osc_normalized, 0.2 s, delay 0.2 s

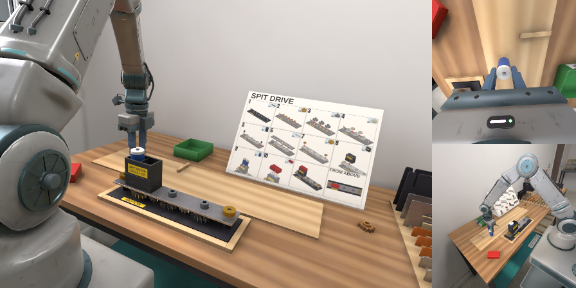R 525 222 919, 1 0 -100, 100 0 1, 32. Base. Camera -69 -311 1220, 87 38 -32, 43 -90 9

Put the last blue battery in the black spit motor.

[-0.020, -0.022, 0.280, 0.000, 0.000, 0.000, 0.58, 0.000, 0.000, 0.000]
